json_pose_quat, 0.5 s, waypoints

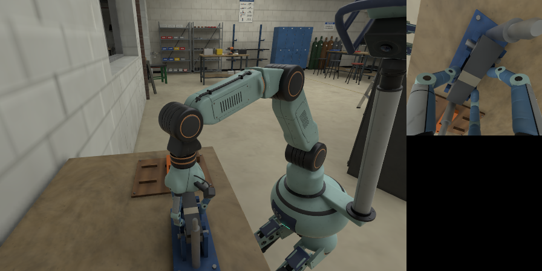R 516 109 104, -2 0 -100, 97 -25 -2, 54, tips 0 -37 147, 29 18 146, -29 18 146. Base. Camera 656 515 516, -38 -83 -41, -91 42 0
{"arm": {"position": [0.516, 0.109, 0.104], "rotation": [0.008, -0.789, -0.614, 0.008], "gripper": 0.054, "thumb": [0.000, -0.037, 0.147], "index": [0.029, 0.018, 0.146], "middle": [-0.029, 0.018, 0.146]}, "base": [0.000, 0.000, 0.000]}

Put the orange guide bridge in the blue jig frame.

{"arm": {"position": [0.515, 0.109, 0.129], "gripper": 0.086, "thumb": [0.000, -0.051, 0.146], "index": [0.045, 0.025, 0.147], "middle": [-0.044, 0.026, 0.146]}}
